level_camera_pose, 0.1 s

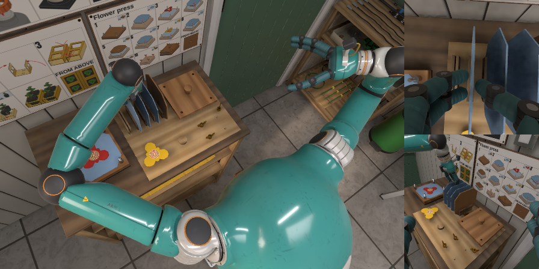R 303 502 472, -92 34 20, 15 -15 98, 126, tips 0 -75 146, 12 74 147, -12 74 147. L -181 727 481, -20 93 31, 84 0 54, 7, tips 0 13 145, 12 -11 147, -12 -12 147. Base. Camera 892, 9 89 44, 99 -10 0
R576625368408534520515485598126t500500500i500500500m500500500 L455682370480593531584500554007t500500500i500500500m500500500 B500500500

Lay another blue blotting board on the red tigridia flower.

L455682370480593531584500554000t500495500i500506500m500506500
